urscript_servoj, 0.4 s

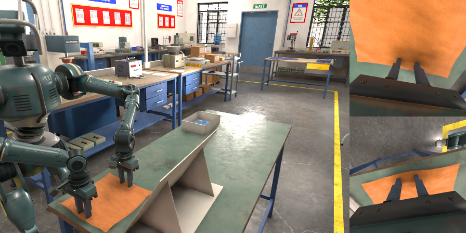R joints 84 22 -110 80 -92 67 -31, 500 -100 14, 0 0 -100, -100 -1 0, 34. L joints 81 24 -105 81 85 -70 -32, 499 112 15, -1 0 -100, -100 -1 1, 34. Torso joints 403. Base. Camera 1140 -503 621, -51 79 -33, 84 55 1
servoj([1.4618, 0.3846, -1.9187, 1.3941, -1.6046, 1.1667, -0.5437]) # right
rq_move(177) # right
servoj([1.4105, 0.4267, -1.8362, 1.4062, 1.4805, -1.2285, -0.5509]) # left
rq_move(175) # left
set_torso([0.403])
set_base([0.000, 0.000, 0.0000])

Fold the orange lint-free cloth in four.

servoj([1.4534, 0.3794, -1.9202, 1.3815, -1.6070, 1.1602, -0.5484]) # right
servoj([1.4021, 0.4234, -1.8373, 1.3969, 1.4763, -1.2217, -0.5544]) # left
set_base([0.000, 0.000, 0.0001])
